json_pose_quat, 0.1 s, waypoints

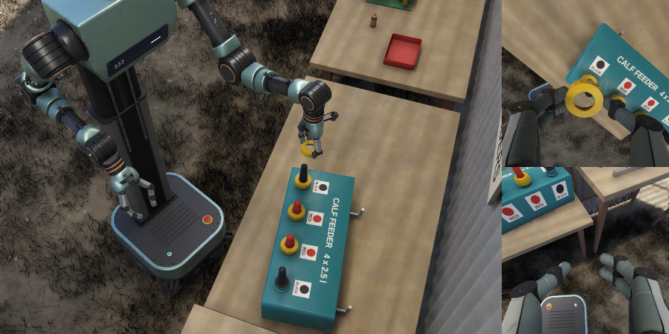R 332 -240 230, 64 -1 -77, -2 -100 0, 42, tips 0 -31 146, 12 29 147, -12 29 147. L 597 236 312, 0 1 -100, 89 -46 -1, 46, tips 0 31 145, 12 -32 146, -12 -32 146. Base. Camera 1213 -642 1685, -42 41 -81, 73 68 -3
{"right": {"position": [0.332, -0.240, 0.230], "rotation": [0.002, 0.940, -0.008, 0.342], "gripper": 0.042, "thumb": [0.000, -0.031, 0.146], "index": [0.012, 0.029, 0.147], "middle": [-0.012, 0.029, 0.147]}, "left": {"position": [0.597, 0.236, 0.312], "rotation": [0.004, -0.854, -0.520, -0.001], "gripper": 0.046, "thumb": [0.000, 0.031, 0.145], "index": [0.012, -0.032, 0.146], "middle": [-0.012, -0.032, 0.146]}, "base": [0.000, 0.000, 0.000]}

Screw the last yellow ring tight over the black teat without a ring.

{"right": {"position": [0.331, -0.239, 0.231], "rotation": [0.002, 0.940, -0.007, 0.342], "index": [0.012, 0.029, 0.146]}, "left": {"position": [0.604, 0.232, 0.312], "rotation": [0.004, -0.835, -0.549, -0.001], "gripper": 0.031, "thumb": [0.000, 0.005, 0.136], "index": [0.012, -0.011, 0.142], "middle": [-0.012, -0.012, 0.141]}}
